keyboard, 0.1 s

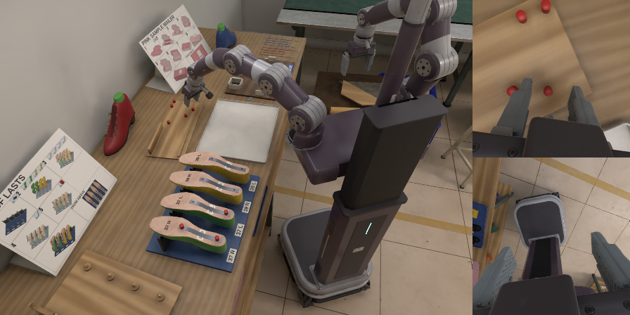R 454 836 1206, 0 100 0, 97 0 25, 94. L -259 1030 1281, -26 93 27, 71 0 70, 46. Base. Camera 1946, -3 75 66, 100 4 0

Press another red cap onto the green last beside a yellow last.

L> f7 x13
